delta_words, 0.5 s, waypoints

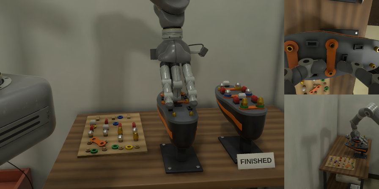R 86 268 791, 1 98 -17, 5 -17 -98, 20, tips 0 -23 158, 30 123 158, 0 21 160, -30 121 161. Base. Camera 427, -1 30 95, 100 3 0

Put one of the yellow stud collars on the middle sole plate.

R left 60 up 43 away 34 tipaway 1 ccw 16 open 2t500500500i500501499m500500500r500504497 B500500500
